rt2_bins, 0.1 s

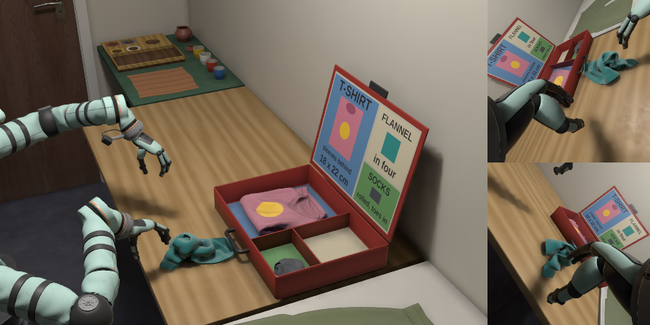R 545 -123 866, 19 0 -98, 95 25 18, 70, tips 12 -2 105, 18 80 105, 3 80 105. L 623 102 948, 0 0 -100, -82 57 0, 35, tips 13 -16 105, 18 -63 105, 4 -63 105. Base. Camera 291 -1420 1882, 32 80 -51, 92 -38 -2

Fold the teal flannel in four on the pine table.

0 127 129 121 130 125 125 34 128 128 128 128 128 128 128 128 128 128 128 128 128 128 128 145 128 128 128 128 128 128 128 128 128 128 128 128
